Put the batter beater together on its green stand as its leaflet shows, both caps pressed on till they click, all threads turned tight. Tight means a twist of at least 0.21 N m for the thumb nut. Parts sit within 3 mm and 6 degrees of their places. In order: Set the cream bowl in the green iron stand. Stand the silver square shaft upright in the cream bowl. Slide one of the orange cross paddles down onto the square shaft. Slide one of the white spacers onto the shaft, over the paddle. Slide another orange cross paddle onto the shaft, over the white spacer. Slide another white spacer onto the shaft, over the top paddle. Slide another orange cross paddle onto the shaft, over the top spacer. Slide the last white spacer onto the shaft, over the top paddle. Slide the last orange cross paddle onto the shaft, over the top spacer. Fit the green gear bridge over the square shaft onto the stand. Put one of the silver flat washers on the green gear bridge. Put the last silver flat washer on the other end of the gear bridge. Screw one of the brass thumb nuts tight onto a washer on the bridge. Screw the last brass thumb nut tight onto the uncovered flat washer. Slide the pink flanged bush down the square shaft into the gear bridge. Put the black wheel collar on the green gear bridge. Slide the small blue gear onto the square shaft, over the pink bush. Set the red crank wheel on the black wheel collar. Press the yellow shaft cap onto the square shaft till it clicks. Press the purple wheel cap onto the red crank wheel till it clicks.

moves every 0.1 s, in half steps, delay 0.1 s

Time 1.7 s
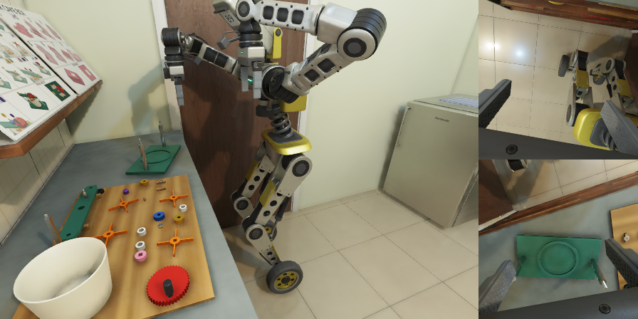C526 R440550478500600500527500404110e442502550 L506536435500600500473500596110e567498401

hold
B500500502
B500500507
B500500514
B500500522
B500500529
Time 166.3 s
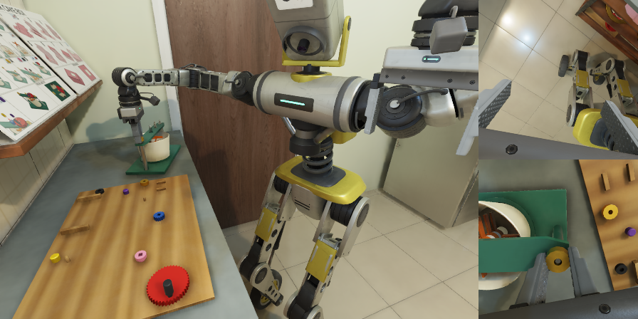C526 R406577449501600499518499402025e452531504 L563536334500600500432500573110e633498332

R500500500500546500500
R500500500502586499500
R500500500502604499500
R500500500502608499500
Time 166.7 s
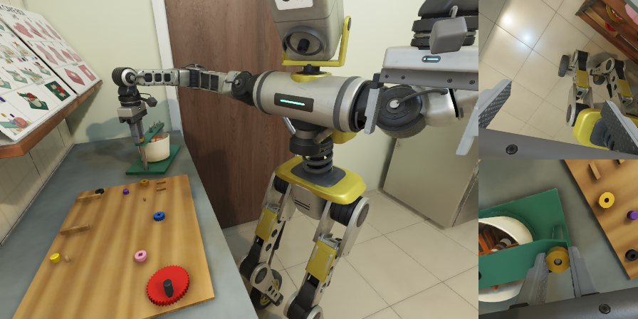C526 R406577449501600499476500403025e452531504 L563536334500600500432500573110e633498332

R500500500502610499500
R499500498500610500500
R499500498500610500500
R499500498502610499500
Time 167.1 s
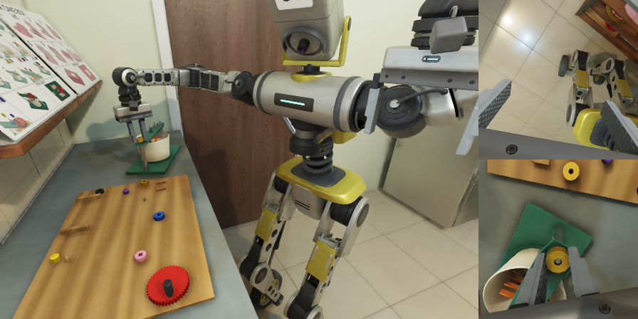C526 R406577449500600499413500450025e452530504 L563536334500600500432500573110e633498332

R499500498502610499500
R498500496500610500500
R497500497500610500500
R497500497500610500500
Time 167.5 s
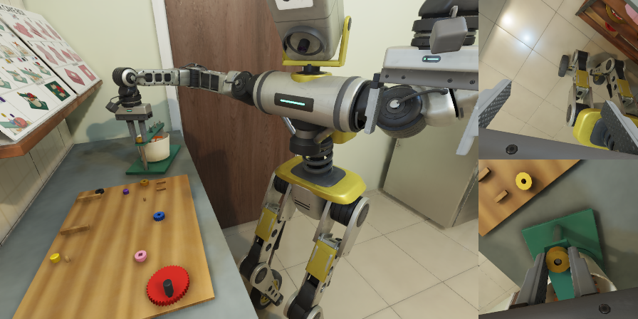C526 R406578449500600500404500528025e452531504 L563536334500600500432500573110e633498332

R497500497500610500500
R497500497500610500500
R495500498500610500500
R495502498500610500500
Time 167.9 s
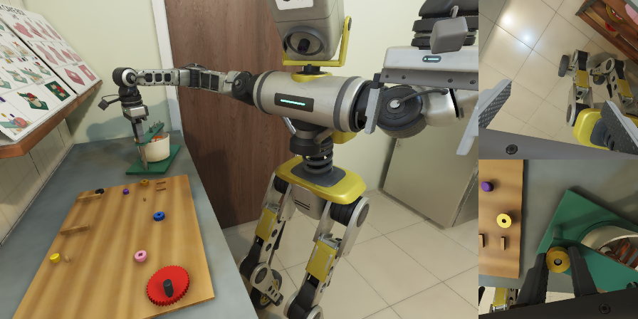C526 R407578449501600500454500589025e452531504 L563536334500600500432500573110e633498332

R495502498500612500500
R496502500500612500500
R496502500500610500500
R496502500500610500500
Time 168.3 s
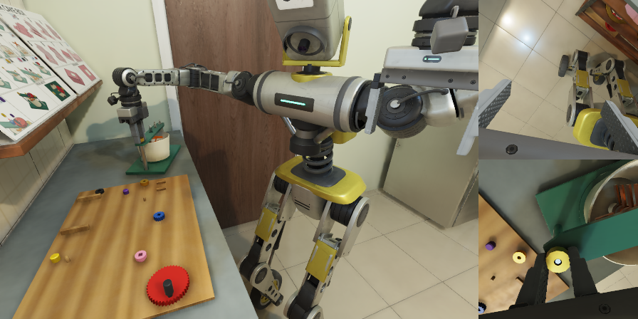C526 R407578449501600499533500594025e452530504 L563536334500600500432500573110e633498332

R496502500502610499500
R496502500502604499500
R496502502500566500500
R496500502500528500500
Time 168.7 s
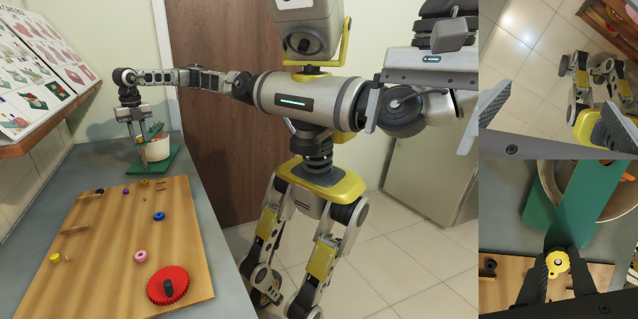C526 R406578449501600499588499548025e452530504 L563536334500600500432500573110e633498332

hold
hold
R496500502501502502511
hold
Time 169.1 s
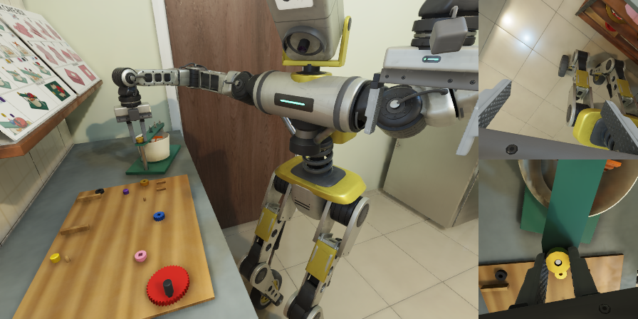C526 R406578449501600499590499543025e452531504 L563536334500600500432500573110e633498332

hold
R499500498500502500500
hold
R500500500
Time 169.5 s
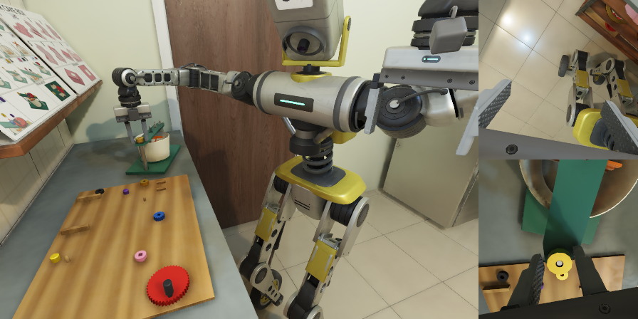C526 R406578449500600500591500542036e452531504 L563536334500600500432500573110e633498332

hold
hold
hold
R500500500500460500500
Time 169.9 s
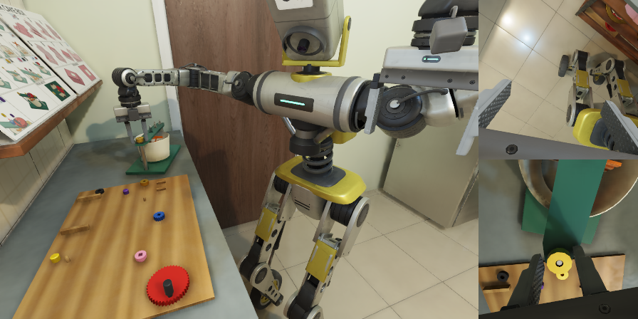C526 R406578449500600500591500542036e452531504 L563536334500600500432500573110e633498332

R500498500500420500500
R500498500500402500500
R500498500500402500500
R500498500498402501500
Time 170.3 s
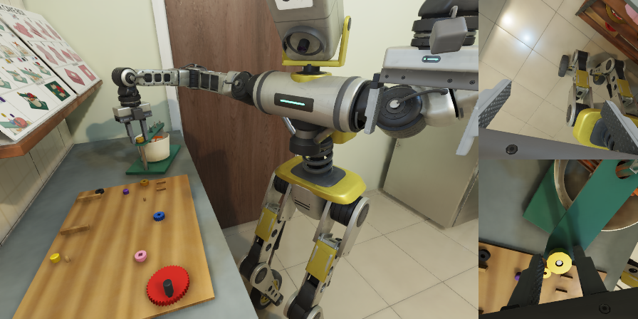C526 R406577449501600500555500584036e452531504 L563536334500600500432500573110e633498332

R500498500498402501500
R500498500500402500500
R500498500500402500500
R500498500500402500500
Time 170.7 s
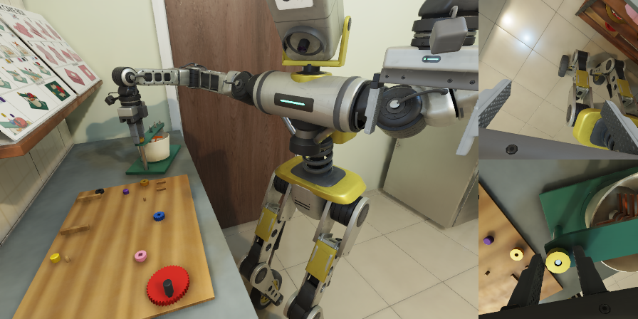C526 R406577449501600500486500599036e452531504 L563536334500600500432500573110e633498332

R500494500500408500500
R499476498498440501500
R500458496498474501500
R502460490500482500500
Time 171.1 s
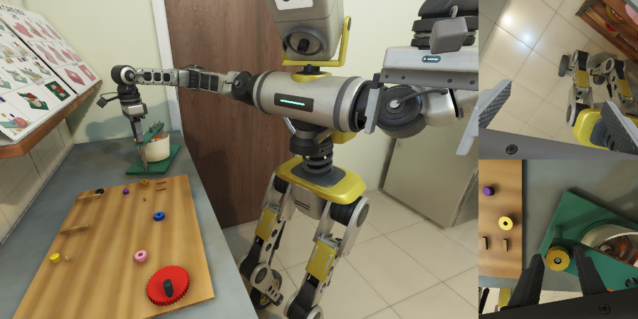C526 R406573449500600499437501578036e451533503 L563536334500600500432500573110e633498332

R502476484502474499500e479544477
R501492478500466500500
R502498475500462500500e484520479
R505506476500460500500e488514483
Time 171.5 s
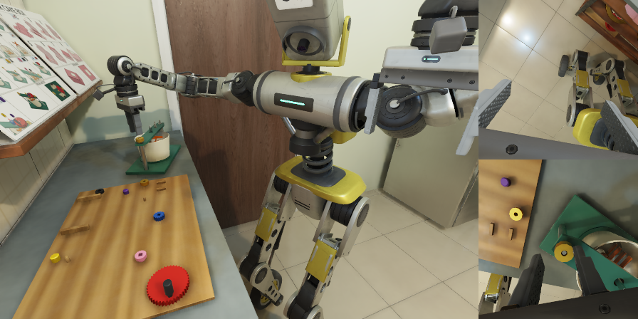C526 R406569445500600499422501563036e447541498 L563536334500600500432500573110e633498332

R505508476500460500500e490504487
R505514476500460500500e490500487
R503514477500460500503
R504516481500460500500
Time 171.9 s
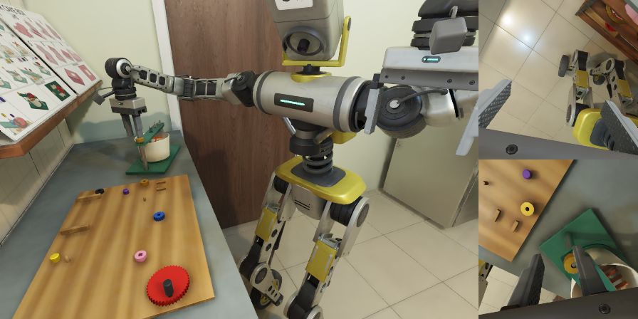C526 R407571440501600500407501537036e445542495 L563536334500600500432500573110e633498333

R505516482500462500500
R507518482500462500500
R507520482500460500500
R505520482500460500500
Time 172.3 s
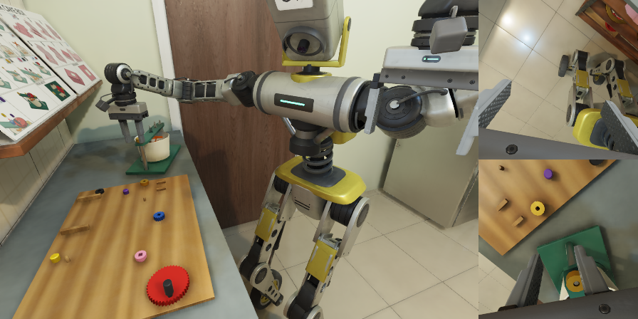C526 R408574436501600500400501508039e444544493 L563536334500600500432500573110e633498333

R506520484500462500500
R506520484500462500500
R507522486500460500500
R507522486498460501500
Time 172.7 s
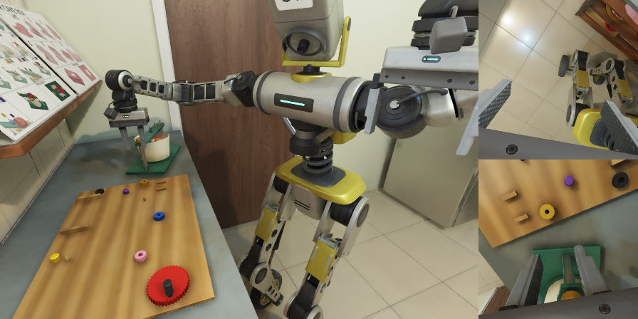C526 R410579432500600500402501479039e443546492 L563536334500600500432500573110e633498333

R505522487498462501500
R505520487500462500500
R507522486500460500500
R508522488500460500500
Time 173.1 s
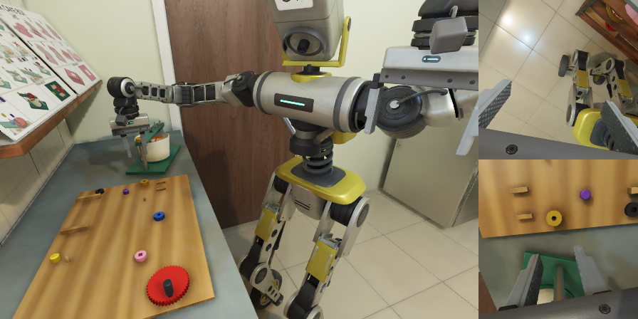C526 R411584429500600500413500452039e443548491 L563536334500600500432500573110e633498333

R506522489500462500500
R506522489500462500500
R506524489500460500500
R506524489500460500500
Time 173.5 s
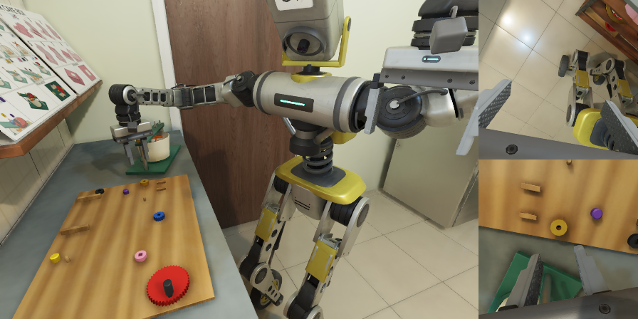C526 R412589427500600500433500426039e443549490 L563536334500600500432500573110e633498333

R506524489500460500500
R505524491500462500500
R505524491500462500500
R505524491500460500500
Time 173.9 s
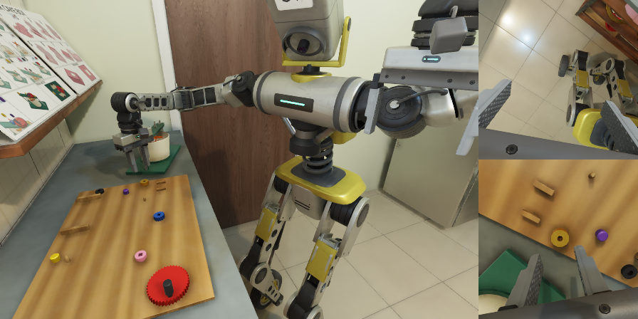C526 R413594425500600500454500411039e443551489 L563536334500600500432500573110e633498333

R504526494500462500500
R502530495498474501500
R501534497500484500500
R502522499
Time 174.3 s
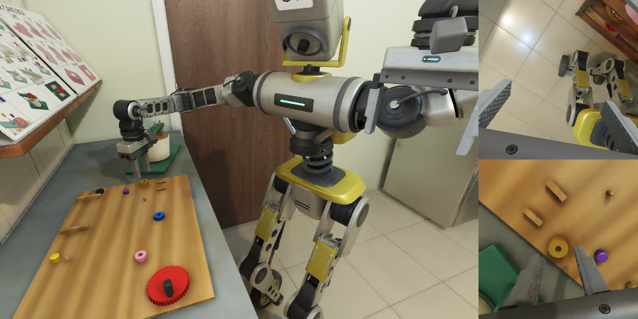C526 R414600423500600500476500403039e443553489 L563536334500600500432500573110e633498333

R500508500
hold
hold
R498512501
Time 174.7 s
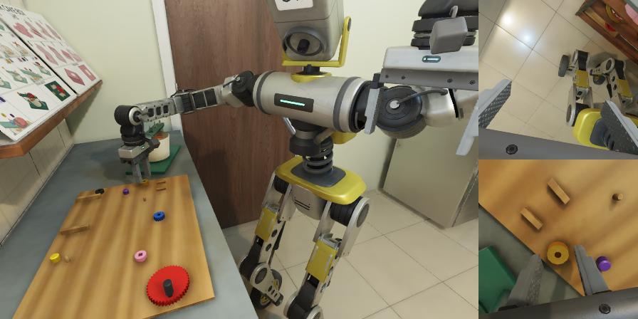C526 R414602423500600500478500402039e443553489 L563536334500600500432500573110e633498333

R496524502498500501500
R498528501
R499522503
R501514502
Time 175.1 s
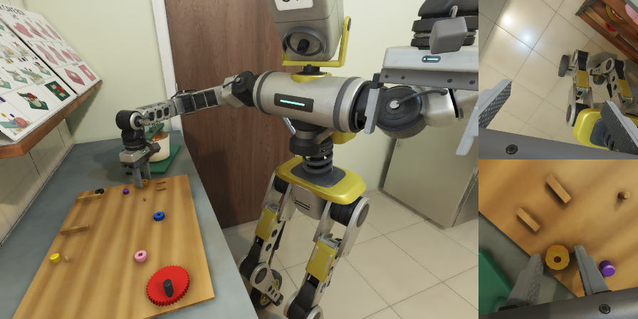C526 R414607424500600500478500402039e444554490 L563536334500600500432500573110e633498333

hold
hold
R500500500500500500461
hold
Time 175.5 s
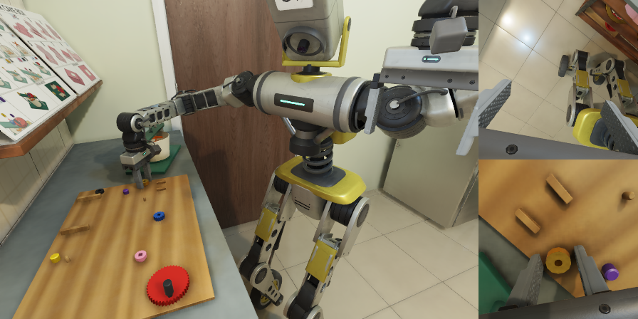C526 R414607424500600500478500402038e444554490 L563536334500600500432500573110e633498333

hold
hold
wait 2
R502474504
R507446510
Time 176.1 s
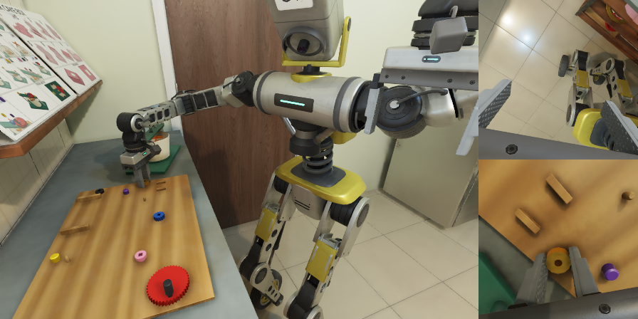C526 R414606424500600500478500402027e444553490 L563536334500600500432500573110e633498333

R516428530
R524426553
R523430575
R519438586
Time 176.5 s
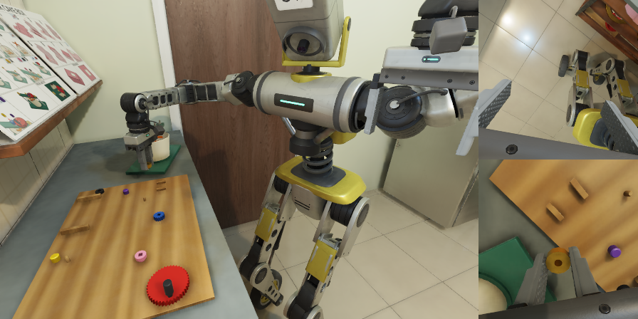C526 R418591435499600499478499402027e449539500 L563536334500600500432500573110e633498333

R511446594499498498500
R506452598
R499456601500498500500
R493458602
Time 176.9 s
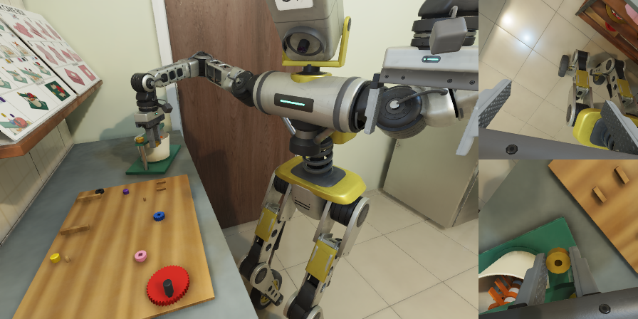C526 R419580455500600499480499402027e465515511 L563536334500600500432500573110e633498333

R486460602
R482460602
R479464601502498499500
R476468603
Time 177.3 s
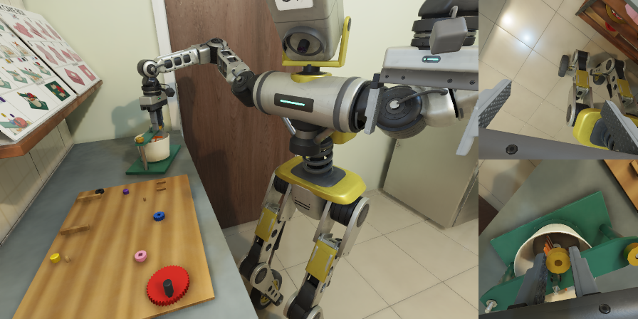C526 R416572477500600499480499402027e477507515 L563536334500600500432500573110e633498333

R471474603
R469480602
R470494590
R475508572
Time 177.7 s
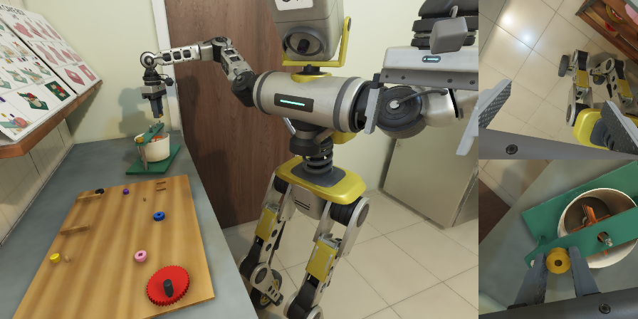C526 R410567498500600499480499402027e480507516 L563536334500600501432500573110e633498333

R482524548
R489530525501498502500
R495522509
R499508503
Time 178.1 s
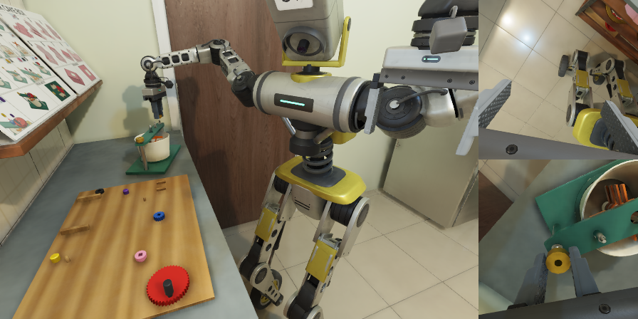C526 R407573505499600499481499402027e478509516 L563536334500600500432500573110e633498333

hold
hold
R500502500
R498506501
R498510501
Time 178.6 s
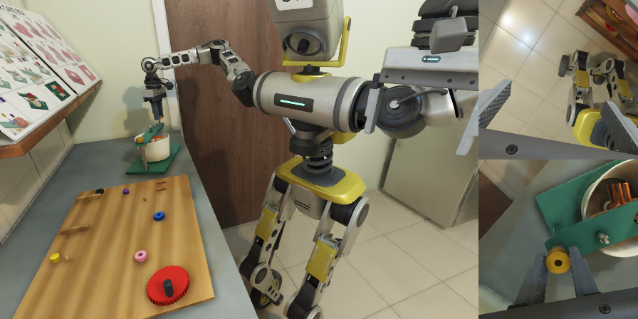C526 R407573505499600499481499402027e478509516 L563536334500600500432500573110e633498333

R500514500
R500516500
R500514500
R500508500
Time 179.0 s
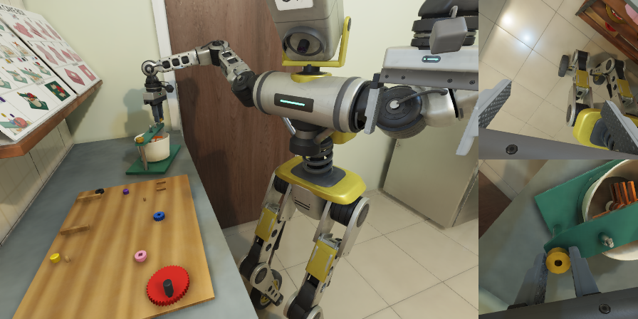C526 R407576505500600499481499402027e478510516 L563536334500600500432500573110e633498333

hold
hold
R500504500500544500500
R500504500499588498500
R500504500499606498500
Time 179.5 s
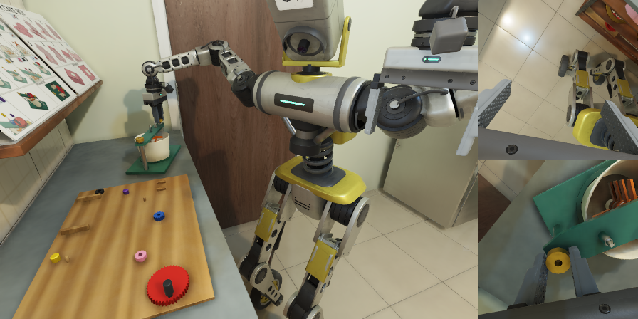C526 R407576505499600499461499408027e477508516 L563536334500600500432500573110e633498333

R500504500499608498500e498488495
R500504500499610498500
R500504500499610498500
R500504500499608498500
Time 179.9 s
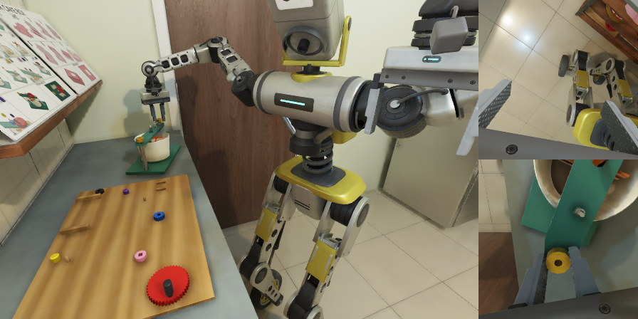C526 R407576505500600499407499463027e477505514 L563536334500600500432500573110e633498332

R500504500499608498500
R500504500499610498500
R500504500499610498500
R500504500499608498500
